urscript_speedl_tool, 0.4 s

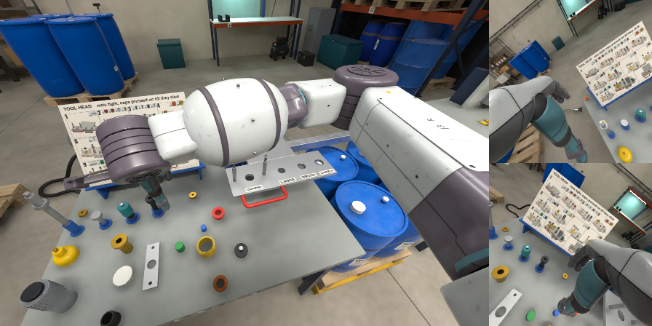R -222 401 311, 1 100 -1, -34 1 94, 79, tips 22 8 153, 34 107 155, 9 107 154. L -648 213 267, 0 100 0, 25 0 -97, 119, tips 21 14 152, 30 -130 154, 6 -130 154. Base. Head -14 44. Camera 646, 0 69 72, 100 0 0

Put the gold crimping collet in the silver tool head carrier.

speedl(in_tool([0.198, -0.002, 0.136, 0.00, 0.00, -0.11]), a=5) # right
rq_move(120) # right
set_thumb([0.000, 0.017, 0.000]) # right
set_index([0.000, -0.012, 0.000]) # right
set_middle([0.000, -0.009, -0.001]) # right
speedl(in_tool([0.000, 0.000, 0.000, 0.00, 0.00, 0.00]), a=5) # left
rq_move(0) # left
set_thumb([0.000, 0.000, 0.000]) # left
set_index([0.000, 0.000, 0.000]) # left
set_middle([0.000, 0.000, 0.000]) # left
set_base([0.000, 0.000, 0.000])
set_head([0.00, 0.00])
